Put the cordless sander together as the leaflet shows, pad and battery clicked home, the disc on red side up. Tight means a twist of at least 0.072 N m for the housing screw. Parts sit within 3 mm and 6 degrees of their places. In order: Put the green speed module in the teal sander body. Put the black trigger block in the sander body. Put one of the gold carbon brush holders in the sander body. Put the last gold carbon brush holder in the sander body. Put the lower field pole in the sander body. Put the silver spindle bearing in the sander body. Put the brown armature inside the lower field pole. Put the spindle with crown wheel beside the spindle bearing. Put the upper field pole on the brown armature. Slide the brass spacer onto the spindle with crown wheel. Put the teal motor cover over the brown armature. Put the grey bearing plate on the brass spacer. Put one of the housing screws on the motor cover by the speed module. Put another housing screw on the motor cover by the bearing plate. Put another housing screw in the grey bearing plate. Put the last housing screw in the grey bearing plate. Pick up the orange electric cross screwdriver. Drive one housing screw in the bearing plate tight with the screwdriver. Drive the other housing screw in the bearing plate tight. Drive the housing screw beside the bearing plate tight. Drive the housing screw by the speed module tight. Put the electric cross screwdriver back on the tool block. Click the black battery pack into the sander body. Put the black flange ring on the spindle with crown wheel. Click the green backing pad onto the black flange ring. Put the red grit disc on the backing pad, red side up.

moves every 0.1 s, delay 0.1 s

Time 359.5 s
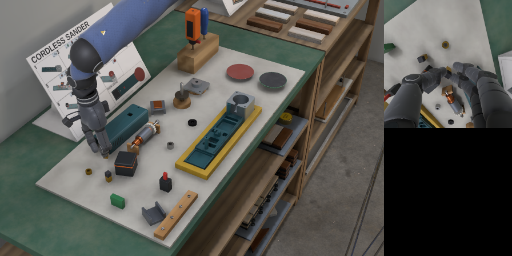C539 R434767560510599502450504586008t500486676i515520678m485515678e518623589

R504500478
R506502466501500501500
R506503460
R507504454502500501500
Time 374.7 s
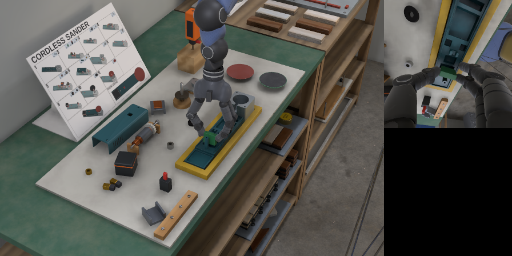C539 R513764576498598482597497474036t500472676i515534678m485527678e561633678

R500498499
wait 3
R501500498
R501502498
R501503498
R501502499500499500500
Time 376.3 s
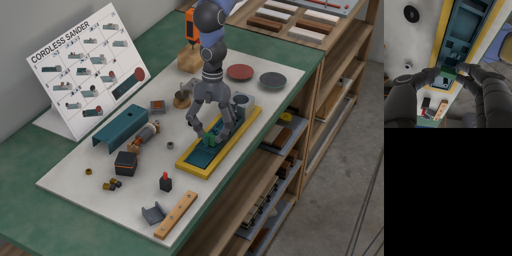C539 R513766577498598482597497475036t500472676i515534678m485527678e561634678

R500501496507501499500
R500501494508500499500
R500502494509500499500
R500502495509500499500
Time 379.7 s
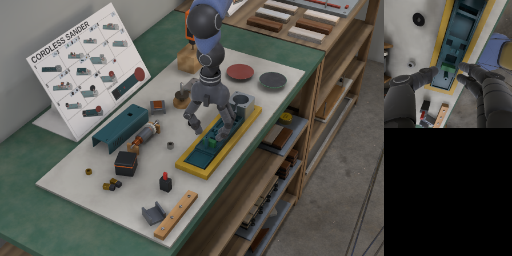C539 R511759573500600498596499473039t500469676i515532678m485530678e548626665

R474482463501506500500t500499500i500499500m500501500
R467490454501508500500t500496501e470499457
R466496453501509500500e471503454
R466498454501509500500e474506454
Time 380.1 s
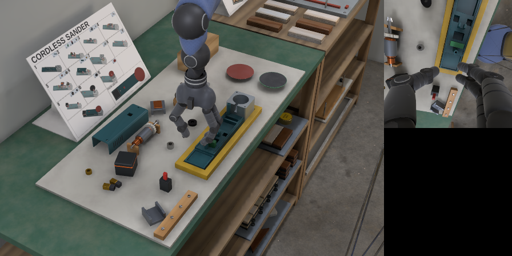C539 R498754557501600499593499464040t500468676i515531678m485530678e537625648

R466499454501509501500e476507453
R466501455501508501500e478508452
R469504457500507501500e481510454
R477508468500505501500
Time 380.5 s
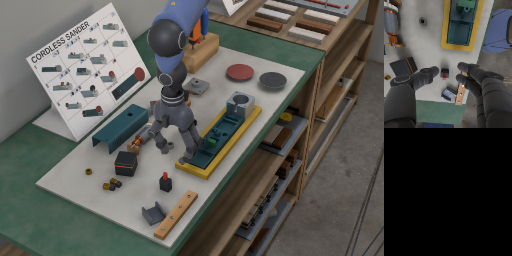C539 R484755538501600500588499453040t500468676i515531678m485530678e527628628

R487511481
R495508493500501501500
hold
hold
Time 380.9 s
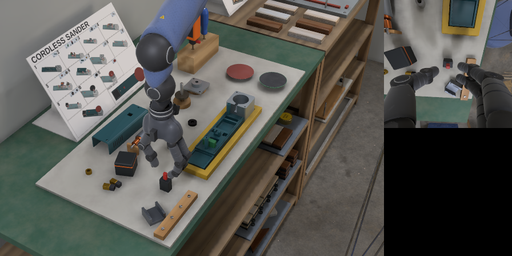C539 R480759534501600500587499450040t500468676i515531678m485530678e525631622

hold
hold
hold
R501506499
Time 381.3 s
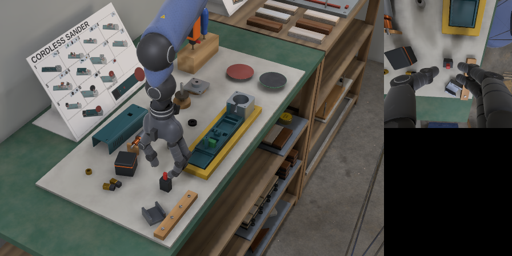C539 R481759534501600500587499451040t500468676i515531678m485530678e525631623

R501512499
R501515499
R500514499
R501515499
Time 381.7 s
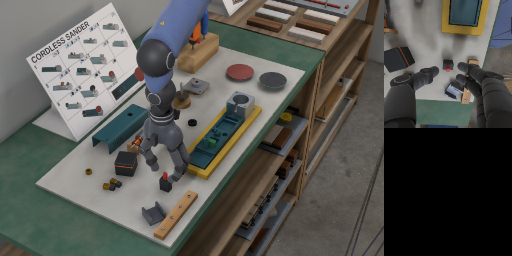C539 R480764534501600500587499451040t500468676i515531678m485530678e525634622

R502515499
R501513499
R501511499
R501508499
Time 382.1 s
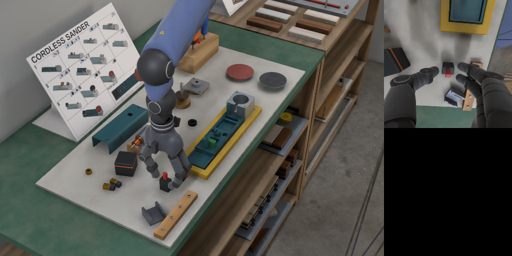C539 R481771534501600500587499451040t500468676i515531678m485530678e526639621

R501504499
R501501499
hold
hold
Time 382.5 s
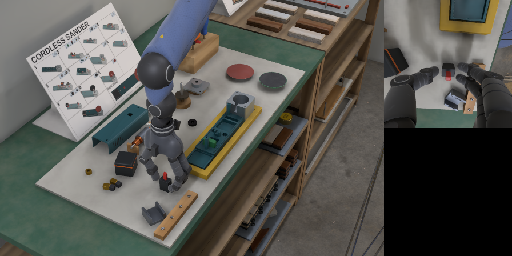C539 R481772534501600500587499451040t500468676i515531678m485530678e526640620

hold
Rt500504500i500496500m500495500
hold
Rt500504500i500496500m500495500
Rt500504500i500496500m500495500
Rt500504500i500496500m500495500
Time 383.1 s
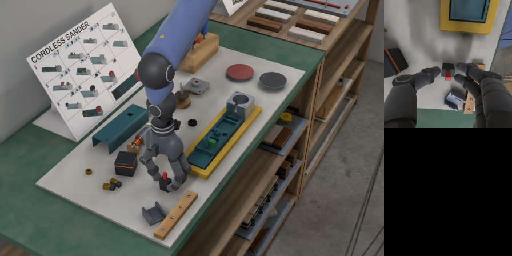C539 R481772534501600500587499451031t500472676i515527678m485525678e526640620

Rt500504500i500496500m500495500
Rt500499500i500496500m500499500
Ri500496500
Rt500502500i500499500m500498499
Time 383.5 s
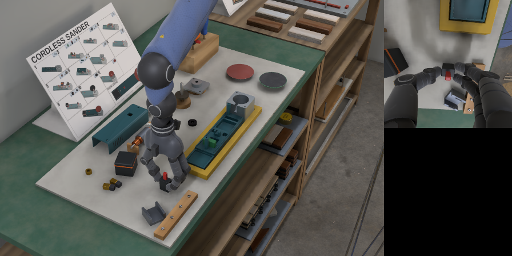C539 R481772534501600500587499451026t500474676i515523678m485523678e526640620

Rt500507498i500499499m500495498
hold
Ri500497499m500495499
Rt500506499i500496499
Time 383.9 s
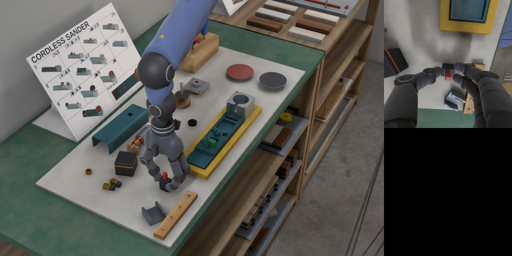C539 R481772534501600500587499451025t500475676i515523678m485522678e526640620

Rm500494499
hold
Rt500506498m500494498
hold
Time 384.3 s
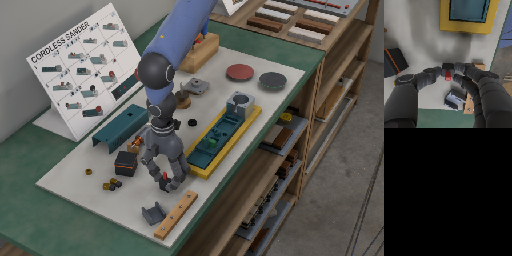C539 R481772534501600500587499451024t500475677i515523678m485522678e526640620

Ri500496499
Rt500507498
R501499499
Rm500494498
Ri500495499
Rm500493498
hold
Rt500508497
R501498499i500495498
R501496499
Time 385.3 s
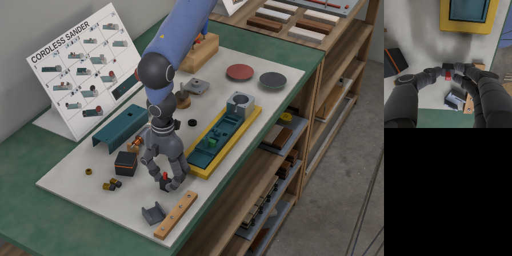C539 R481772534501600500587499451024t500475676i515522678m485522678e526640620

R501493499
R501492499
R501494499
hold
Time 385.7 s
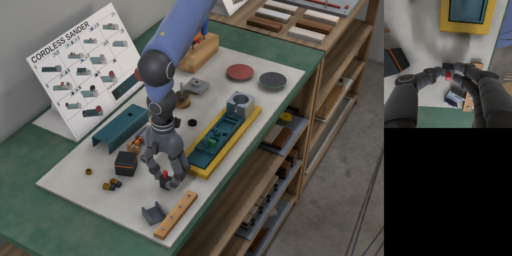C539 R481770534500600500587499451024t500476676i515522678m485522678e526639621

hold
hold
R501486500
R503473502e500484507
R507459507500500501500e502475516
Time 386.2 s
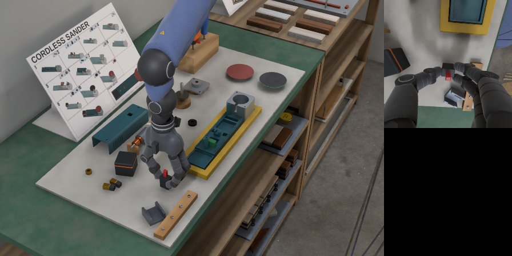C539 R481766534500600500587499451024t500476676i515522678m485522678e526635623

R514456514499500501500e506472526
R522462525499500502500
R529472535498500502500
R533486540497500503500
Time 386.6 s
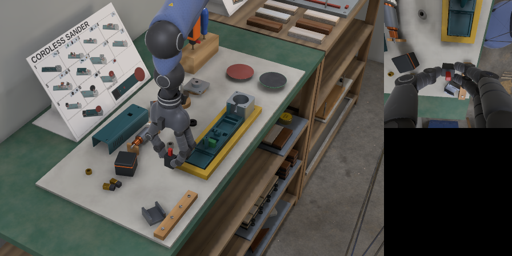C539 R486752540498600499587501451024t500476676i515522678m485522678e529626633

R535495542497500504500
R536500543497500504500
R536500542497499504500e539502555
R536502543497499503500e542502553
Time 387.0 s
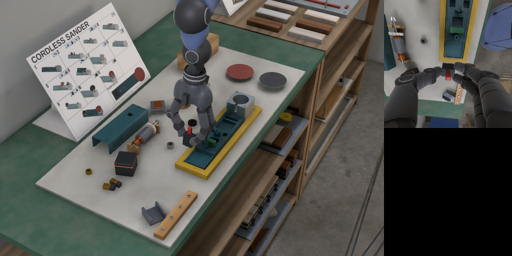C539 R499749558492600495587505451024t500476676i515522678m485522678e542625656

R535505540498500503500e543505550
R531517536498500503500e541514541
R525529530e534518532
R515530518499500501500e522520517
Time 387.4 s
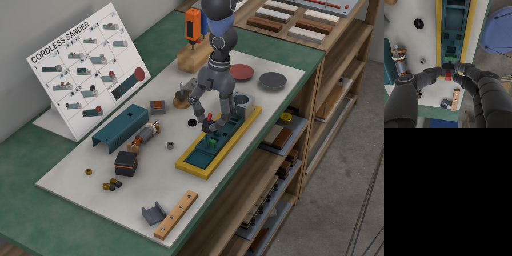C539 R514754576486599491587508451024t500476676i515522678m485522678e562629679

R506523506e510514507
R501512499e503508501
Re503505502
hold
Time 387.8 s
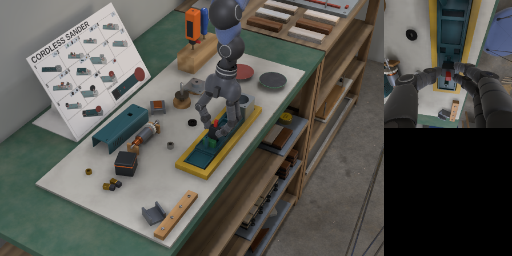C539 R517762580486598490587508451024t500476676i515522678m485522678e564633680

hold
hold
hold
hold
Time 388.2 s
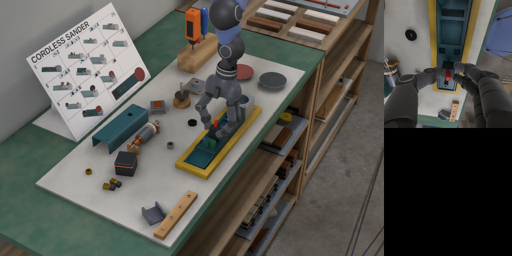C539 R517762580486598490587508451024t500476676i515522678m485522678e564633681

R500498498
hold
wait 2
R501500499
R500502499500500501500
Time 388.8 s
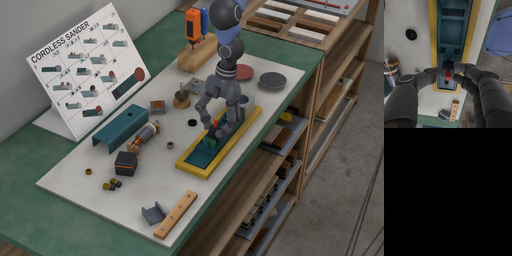C539 R517762580486598490587508451024t500476676i515522678m485522678e564633681

R500503499
R501502499
R501501499
R501501499
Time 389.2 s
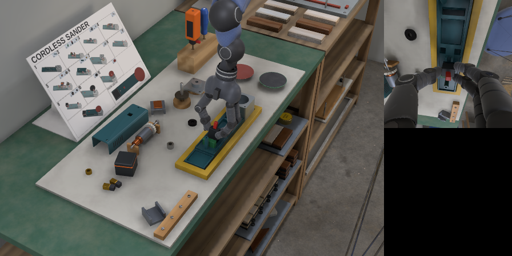C539 R516764580485598490587508451024t500476676i515522678m485522678e564634681

hold
R503500499
hold
R503499500
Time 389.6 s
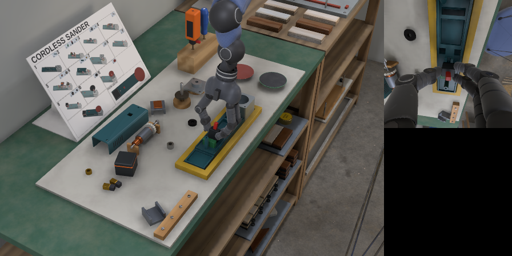C539 R517764580485598490587508451024t500476676i515522678m485522678e564635681

R502499499501500499500
R500499498502500496500
R497500497503500494500
R496500496504500493500
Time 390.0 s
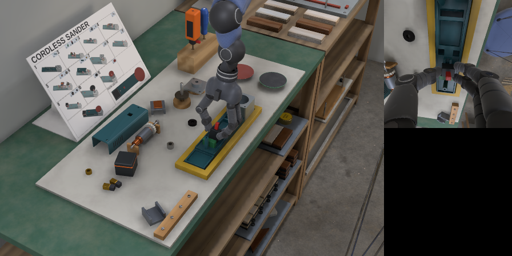C539 R517764580487599491587507451024t500476676i515522678m485522678e563635680

R496499497504500492500
R497499497504500492500
R498499498503500494500
hold
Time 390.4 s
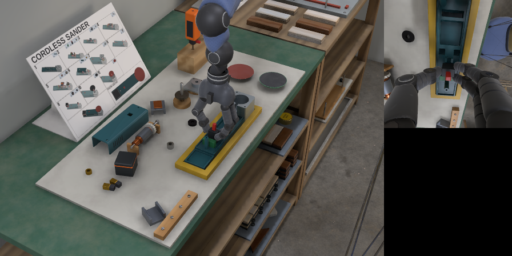C539 R516765579498600496587500451024t500476676i515522678m485522678e556633673

hold
R501499499
hold
hold
